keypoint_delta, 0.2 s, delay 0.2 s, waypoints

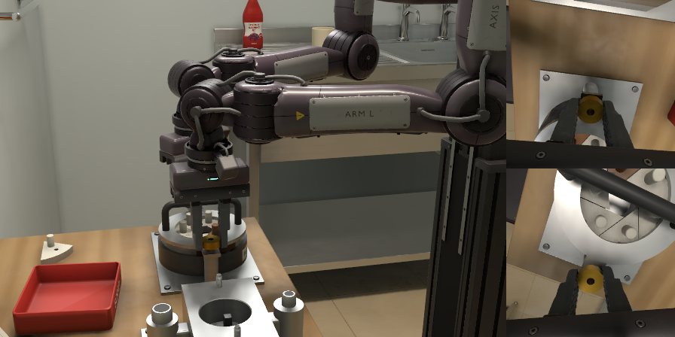R -102 415 1051, 0 100 0, -76 0 -65, 27. L -63 415 876, 0 100 0, -96 0 -26, 27. Base. Camera 490, 0 32 95, 100 0 0

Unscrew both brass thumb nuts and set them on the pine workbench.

R499501500464499488539499510 L500500500539500493462500506 B499499500
